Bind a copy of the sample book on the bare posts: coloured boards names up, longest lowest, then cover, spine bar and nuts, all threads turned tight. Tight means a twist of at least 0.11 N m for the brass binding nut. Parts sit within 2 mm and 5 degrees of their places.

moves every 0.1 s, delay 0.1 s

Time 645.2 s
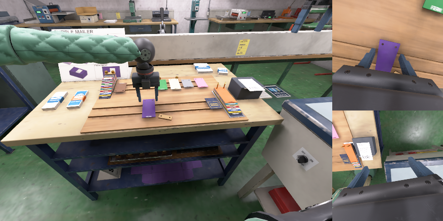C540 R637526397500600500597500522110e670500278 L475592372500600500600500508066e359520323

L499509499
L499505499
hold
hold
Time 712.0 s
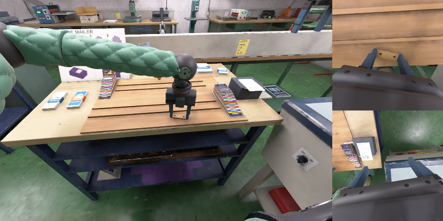C540 R637526397500600500597500522110e670500278 L509598350500600500598500482057e385522337

L501470500
L502462502
L510463508500499500500
L519472515500497500500
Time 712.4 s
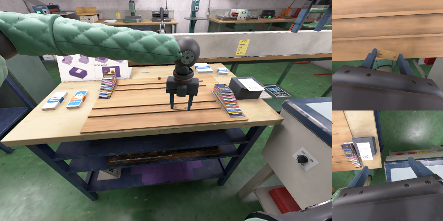C540 R637526397500600500597500522110e669500278 L511585351500600500598500482057e386515335

L529484524501496501500e536494511
L537493530501495500500e544499514
L539498531500495500500e546503514
L538499531501495500500
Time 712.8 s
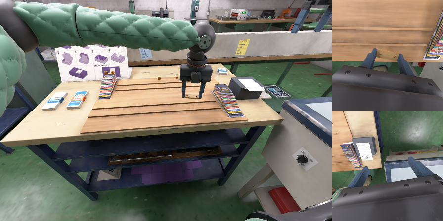C540 R637526397500600500597500522110e669500278 L524579362500600499599500488057e398512338

L538499532501495500500
L538499532501494499500
L539500532501494499500e550510509
L540500532501495499500e553509507
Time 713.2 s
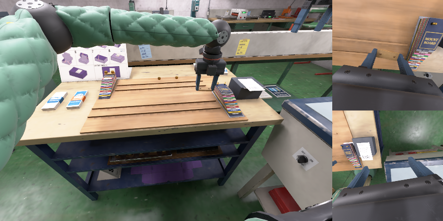C540 R637526397500600500597500522110e669500277 L541579376500600499600500497057e417514342

L540499532501495500500
L538499531501495500500
L535499530501495500500
L531499526501495499500e549512500
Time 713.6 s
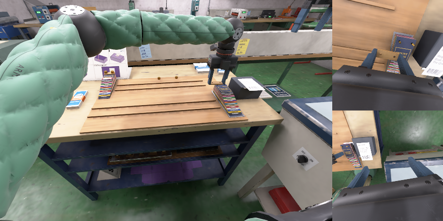C540 R637526397500600500597500522110e669500277 L558579390499600499600501504057e438516344

L522500518
L513501510502498500500
L506502505
L502502501
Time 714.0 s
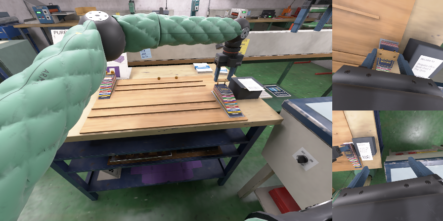C540 R636526397500600500597500522110e669500277 L567580397499600500600501509057e451519343

L499501500500500499500
L499499499
hold
hold
L499501499
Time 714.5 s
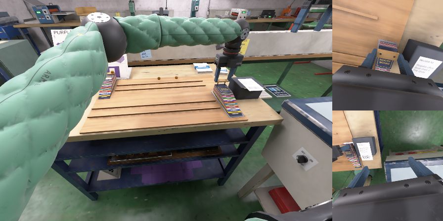C540 R636526397500600500597500522110e669500277 L568581397500600500600500509057e452520344

L499504499500499500500
L499505499
L499505499
L499507499
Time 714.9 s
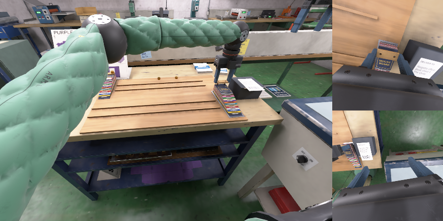C540 R637526397500600500597500522110e669500277 L568583398500600500600500510057e452521344

L499508499
hold
L499500498
hold
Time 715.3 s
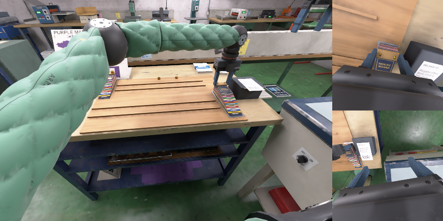C540 R637526397500600500597500522110e669500277 L568586398500600500600500510057e452523344

hold
L499498499500500500510
L499498499500500500509
hold
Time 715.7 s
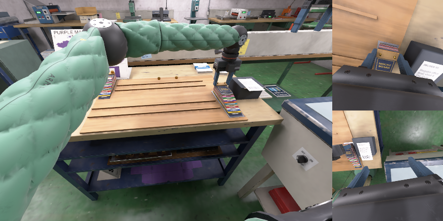C540 R637526397500600500597500522110e669500277 L567586397500600500600500510058e452523344

hold
hold
L499492499
L497485501500499500500
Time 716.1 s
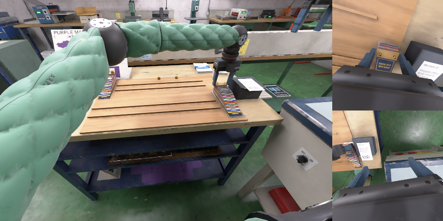C540 R637526397500600500597500522110e669500277 L567586397500600500600500510066e452523344

L488483507500495500500e503497499
L478486515501491500500e496498500
L467491523501487500500e490502502
L461496528500484500464e487504502
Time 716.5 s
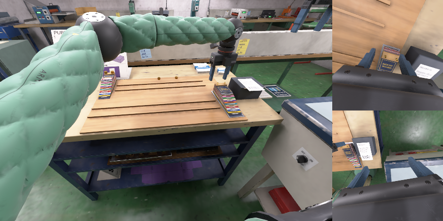C540 R636526397500600500597500522110e669500277 L561580403500600500598500519066e449520344

L457497531500482500500e487506503
L457497531500482500500e488507503
L457498530500482500500e488507502
L458497530500482500500e491508502
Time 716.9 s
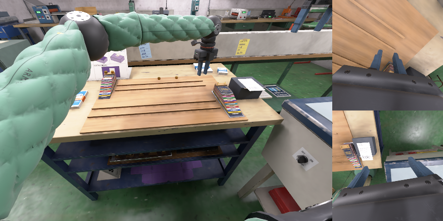C540 R637526397500600500597500522110e669500277 L545580415500600500591500541030e439519345

L458497530500482500500e494508502
L456498531501482500500
L458500530501483500500
L460504528500484500500
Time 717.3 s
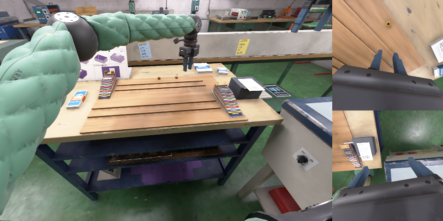C540 R637526397500600500597500522110e669500277 L527579429500600500576500565030e431520345

L469514522500487500500
L479524514500491501500e507519504
L489524506501495501500
L496515502
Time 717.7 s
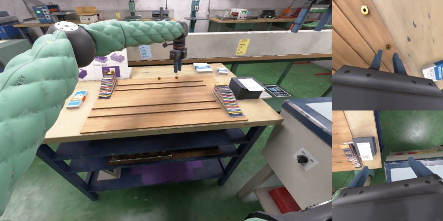C540 R637526397500600500597500522110e669500277 L514587440500600499562501579030e427525346

L498509499
L499504498
hold
hold
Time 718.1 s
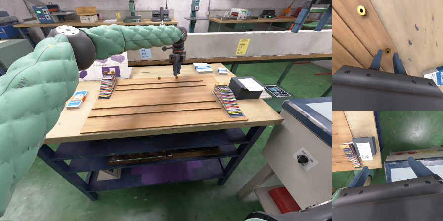C540 R637526397500600500597500522110e669500277 L513591440499600500561500579030e426527346

hold
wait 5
L499504499
L499510499
L500512499
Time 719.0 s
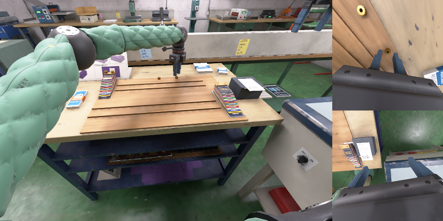C540 R637526397500600500597500522110e669500277 L513591440500600500561500579030e426528347

L500509499
L499505499
L499501498
hold
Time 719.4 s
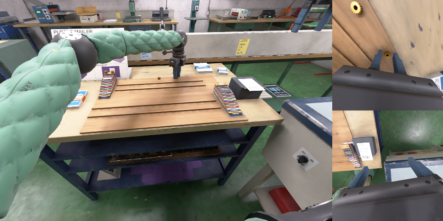C540 R637526397500600500597500522110e669500277 L513597440499600500561500579030e426530347

L499498498500500500484
L499498499
hold
hold
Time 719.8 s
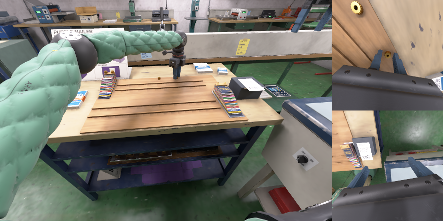C540 R637526397500600500597500522110e669500277 L513597440499600500561500579029e426530347

hold
hold
L499491498500500499497
L499481498500500499497e512497501
L499468499500500500497e515490499
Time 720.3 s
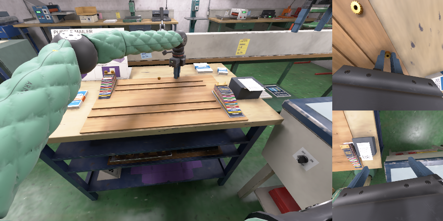C540 R637526397500600500597500522110e669500277 L513597440500600500561500579017e426530347

L501459497500499500497e517487499
L508463491500496500500
L516473484500493500500
L528486475500488500497
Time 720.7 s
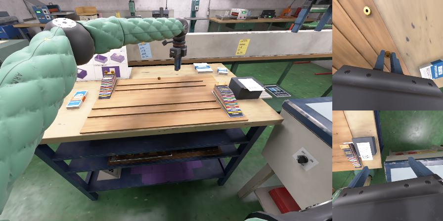C540 R637526397500600500597500522110e669500277 L515582439500600500559500581017e427522345

L535495468500484500497e521495500
L540498464500482500497e524494499
L540498464500482500497e525496499
L540498464500482500497e526498499
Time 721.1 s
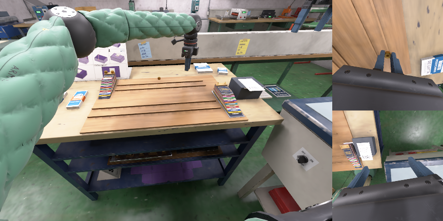C540 R637526397500600500597500522110e669500277 L529578426500600500540500592017e432516344

L541498464500482500497e528497498
L540499464500483500497e529498498
L540498464500483499500e530498498
L536498467500483499497e530499498
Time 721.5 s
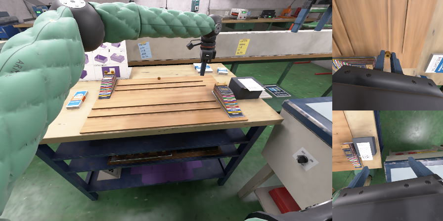C540 R637526397500600500597500522110e669500277 L545579413499600500517500599017e440512342

L533499470500485500500e529500497
L524500478500489500500e525502498
L515501485500493500500
L505501493
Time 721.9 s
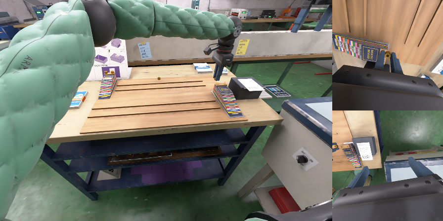C540 R637526397500600500597500522110e669500277 L561579399499600500492500600017e448508340

L501501496500499499500
L500500498
hold
hold
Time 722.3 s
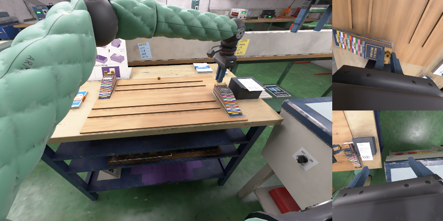C540 R636526397500600500597500522110e669500277 L563580397500600500489500599017e449509340

L499499499
hold
L499500499
L499502499
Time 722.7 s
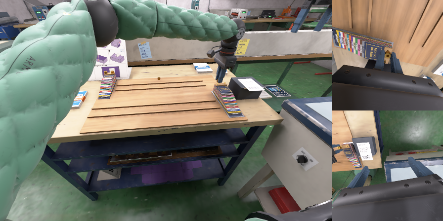C540 R637526397500600500597500522110e669500277 L563580397500600500489500599017e449509340

L499503499
L499503499
L500503498
L500503498
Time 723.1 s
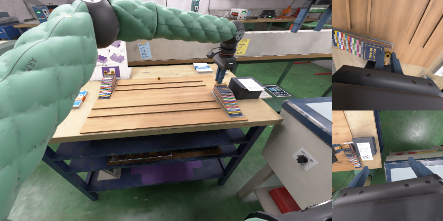C540 R637526397500600500597500522110e669500277 L563582397500600500489500599017e449510341

hold
L499498498500500500506
hold
hold
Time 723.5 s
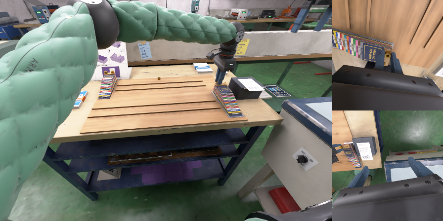C540 R637526397500600500597500522110e669500277 L563583397500600500489500599017e449510341

hold
L499498499
hold
L499498499500505500500
L499498499500524500500
L499498499500543500500e506519506
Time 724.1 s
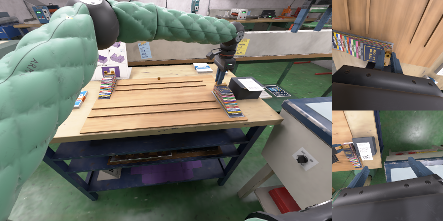C540 R637526397500600500597500522110e669500277 L563583397500600500497500600017e449510341

L499498499500550500500
L499498499500551500500e505520505
L499498498500553500500
L499498498500553500500e506517504
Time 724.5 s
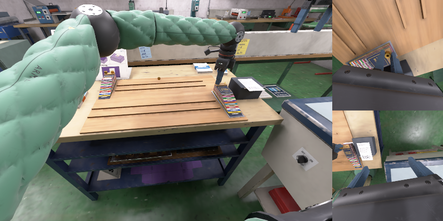C540 R637526397500600500597500522110e669500277 L563583397500600500566500575017e448516343

L499498499500552500500
L500498499500553500500e507518504
L500499499500552500500
L500499499500552500500e508516503
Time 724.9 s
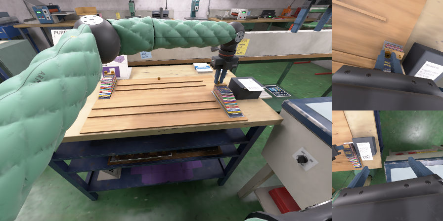C540 R637526397500600500597500522110e669500277 L563583397500600500600500506017e447521345

L499499499499553500500
L499499499500552500500e506515502
L500499499500552499500
L500499499500553500500e509514502
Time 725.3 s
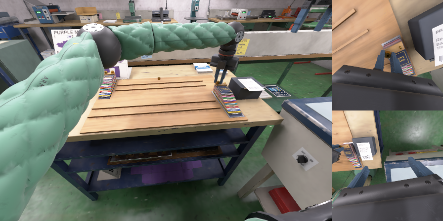C540 R637526397500600500597500522110e669500277 L563583397500600500574500433017e446526346

L500499499500552500500
L500499498500552500500e508511501
L500499498500553499500
L500499498500553499500e508513502
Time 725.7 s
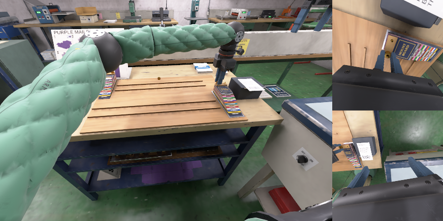C540 R637526397500600500597500522110e669500277 L563583397500600500506500400017e446529346

L500499498500553500500
L500499498500552500500e510510501
L500499498500552500500
L500499498500552500500e507510500
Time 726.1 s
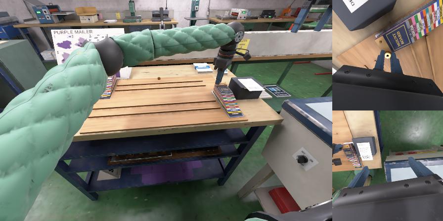C540 R637526397500600500597500522110e669500277 L563583397500600500433500426017e446532347

L499499498500553500500
L499499498500552500500e509510501
L499499498499553500500
L500499498499552500500e509509500
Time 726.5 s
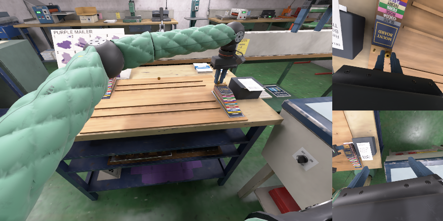C540 R637526397500600500597500522110e669500277 L563583397500600500400500496017e446535347

L500499498500553499500
L499499498500547499500e508509501
L499499498500528500500
hold
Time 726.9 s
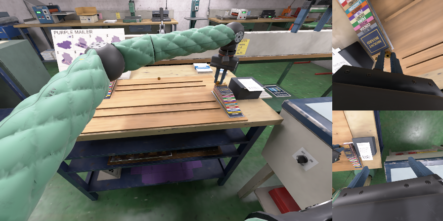C540 R637526397500600500597500522110e669500277 L563583397500600500422500562017e446537348

hold
L499499498499500500510
L499499498500500500508
L499499498500500500500
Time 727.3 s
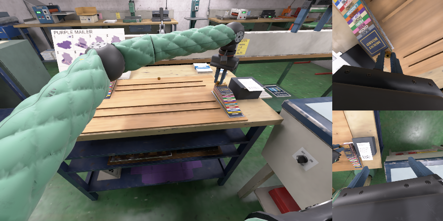C540 R637526397500600500597500522110e669500277 L563583397500600500424500565017e446537348

hold
L499498499
L499498499500485500500
L499498499500463500500e508500499
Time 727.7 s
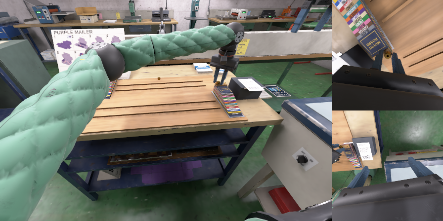C540 R637526397500600500597500522110e669500277 L563583397500600500424500565025e446537348

L500498499500449500500
L499497499501445500500e508498499
L499498499501446500500
L499497499500446500500e509498499
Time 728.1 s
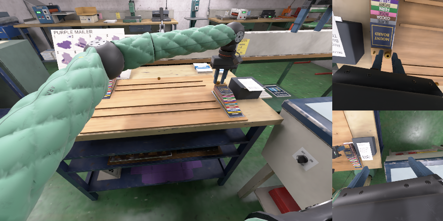C540 R637526397500600500597500522110e669500277 L563583397500600500400500493025e446535348

L500497499500446500500
L499497499500446500500e509498499
L499498498500445500500
L499498499500446500500e507497498
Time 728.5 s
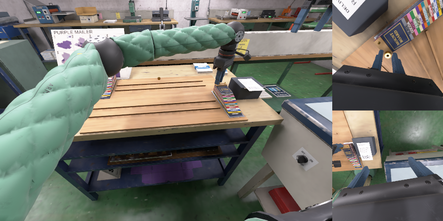C540 R637526397500600500597500522110e669500277 L563583397500600500438500422025e446533347

L499499499500446500500
L499498499501446500500e509497499
L499498498500446500500
L499498498500444500500e509495498
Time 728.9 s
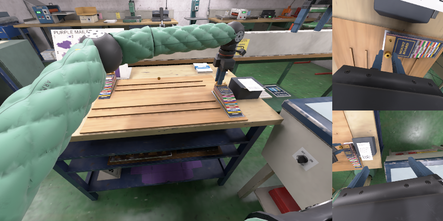C540 R637526397500600500597500522110e669500277 L563583397500600500504500400025e446530347

L499499499500445500500
L500497499500446500500
L499498499500445500500e510496498
L499499499500445500500
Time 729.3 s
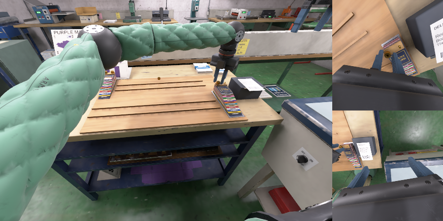C540 R637526397500600500597500522110e669500277 L563583397500600500582500443025e446527346

L499498498501445500500e509495498
L499498498501446500500
L499498499500446500500e510494497
L500498499500445499500
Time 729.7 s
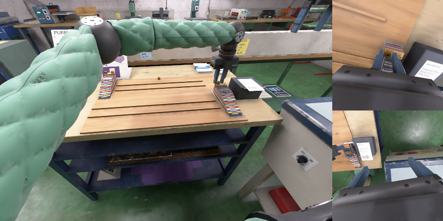C540 R637526397500600500597500522110e669500277 L563583397499600500597501523025e447522345

L499497499500446500500e511494497
L499498498500446500500
L499498499501445500500e511494497
L499498499501445500500e512492496
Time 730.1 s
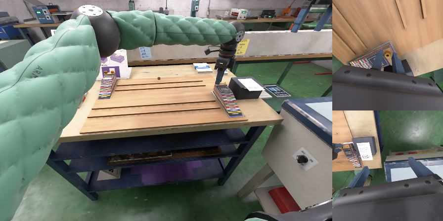C540 R637526397500600500597500522110e669500277 L563583397499600500558501581025e448516343

L499498499500459500500
L500498499500482499500
hold
L498499498500500500489
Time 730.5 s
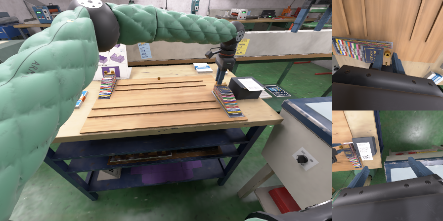C540 R637526397500600500597500522110e669500277 L563583397500600500504500600025e449512342

hold
hold
L500498499
hold
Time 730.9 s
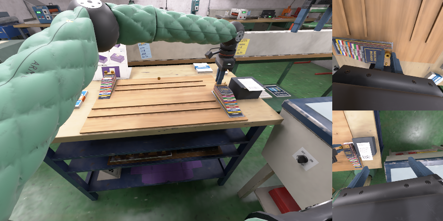C540 R637526397500600500597500522110e669500277 L563583397500600500504500600017e449512342

hold
L499498499500504500500
L499498499500523500500e507512503
L499498499500543500500
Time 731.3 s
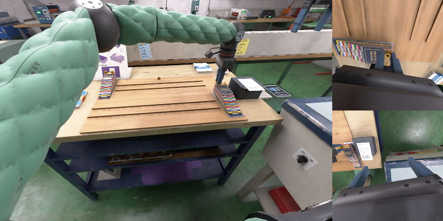C540 R637526397500600500597500522110e669500277 L563583397500600500507500600017e449513342

L500498499500553499500e505519505
L499499499500556499500
L499498499500556500500e507520505
L499498499500555500500
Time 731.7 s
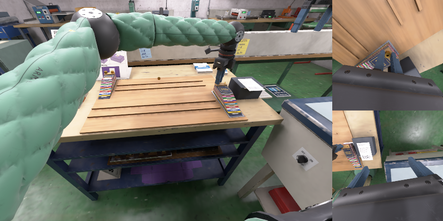C540 R637526397500600500597500522110e669500277 L563583397500600500578500562017e447518344

L499499498500555500500e507517504
L499499499500555500500
L500499499500554500500e509516503
L500499499500555500500
